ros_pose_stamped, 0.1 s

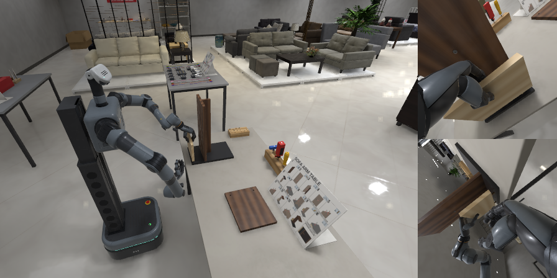R 441 -115 837, 16 63 76, 53 59 -60, 37, tips 17 20 123, 26 74 124, 6 74 124, -15 74 121. L 564 58 877, 2 -4 -100, -99 13 -2, 11, tips 17 -33 123, 25 -61 125, 6 -61 124, -14 -60 121. Base. Camera 308 -1284 1799, 24 80 -56, 95 -30 -1
right_pose: {position: {x: 0.4410, y: -0.1154, z: 0.8370}, orientation: {x: -0.346, y: -0.021, z: -0.290, w: 0.892}}
right_gripper: {position: 0.0372}
right_thumb: {thumb_x: 0.0172, thumb_y: 0.0198, thumb_z: 0.1235}
right_index: {index_x: 0.0260, index_y: 0.0735, index_z: 0.1244}
right_middle: {middle_x: 0.0056, middle_y: 0.0736, middle_z: 0.1244}
right_ring: {ring_x: -0.0150, ring_y: 0.0737, ring_z: 0.1210}
left_pose: {position: {x: 0.5642, y: 0.0585, z: 0.8769}, orientation: {x: 0.658, y: -0.752, z: 0.020, w: 0.005}}
left_gripper: {position: 0.0111}
left_thumb: {thumb_x: 0.0174, thumb_y: -0.0335, thumb_z: 0.1226}
left_index: {index_x: 0.0248, index_y: -0.0614, index_z: 0.1246}
left_middle: {middle_x: 0.0056, middle_y: -0.0607, middle_z: 0.1239}
left_ring: {ring_x: -0.0137, ring_y: -0.0598, ring_z: 0.1206}
base: {forward: 0.0000, left: 0.0000, turn_left: 0.000}

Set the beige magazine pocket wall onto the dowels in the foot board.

right_pose: {position: {x: 0.4408, y: -0.1155, z: 0.8371}, orientation: {x: -0.346, y: -0.021, z: -0.290, w: 0.892}}
right_gripper: {position: 0.0376}
right_thumb: {thumb_x: 0.0173, thumb_y: 0.0205, thumb_z: 0.1232}
right_index: {index_x: 0.0264, index_y: 0.0738, index_z: 0.1244}
right_middle: {middle_x: 0.0056, middle_y: 0.0742, middle_z: 0.1243}
right_ring: {ring_x: -0.0152, ring_y: 0.0734, ring_z: 0.1210}
left_pose: {position: {x: 0.5639, y: 0.0585, z: 0.8762}, orientation: {x: 0.658, y: -0.752, z: 0.020, w: 0.005}}
left_gripper: {position: 0.0006}
left_thumb: {thumb_x: 0.0236, thumb_y: -0.0773, thumb_z: 0.0960}
left_index: {index_x: 0.0228, index_y: -0.0334, index_z: 0.1116}
left_middle: {middle_x: 0.0056, middle_y: -0.0463, middle_z: 0.1170}
left_ring: {ring_x: -0.0127, ring_y: -0.0528, ring_z: 0.1176}
